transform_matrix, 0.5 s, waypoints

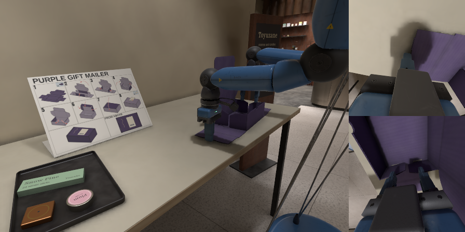R 453 -174 86, 3 0 -100, 99 10 2, 61. L 410 234 16, 0 1 -100, 11 -99 -1, 0. Base. Camera -6 816 335, 69 -66 -31, -70 -71 -3
right matrix: -0.100 0.995 0.025 0.453 0.995 0.101 -0.003 -0.174 -0.005 0.025 -1.000 0.086; gripper: 0.061
left matrix: 0.994 0.111 -0.004 0.410 0.111 -0.994 0.009 0.234 -0.003 -0.010 -1.000 0.016; gripper: 0.000
base: 0.000 0.000 0.000

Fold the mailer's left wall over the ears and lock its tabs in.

right matrix: -0.100 0.995 0.021 0.450 0.995 0.100 0.000 -0.175 -0.002 0.020 -1.000 0.077; gripper: 0.062
left matrix: 0.994 0.109 -0.006 0.413 0.109 -0.994 0.004 0.205 -0.005 -0.004 -1.000 0.064
